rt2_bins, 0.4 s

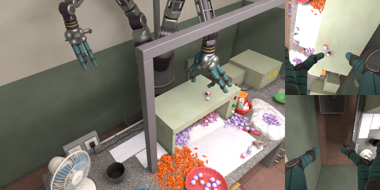R 652 1 565, 0 0 -100, 0 100 0, 86, tips 0 -68 232, 37 164 207, 0 46 235, -37 164 207. L 51 612 419, 1 0 -100, 33 -95 1, 86, tips 0 68 232, 37 -164 206, 0 -46 235, -37 -164 206. Camera 1003 1372 1293, -40 -66 -63, -82 57 -7

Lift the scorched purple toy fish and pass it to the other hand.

0 128 128 128 128 128 128 179 128 139 128 128 128 128 128 125 128 128 128 128 101 133 114 128 127 148 175 128 116 128 128 128 128 128 128 128 128 128 128
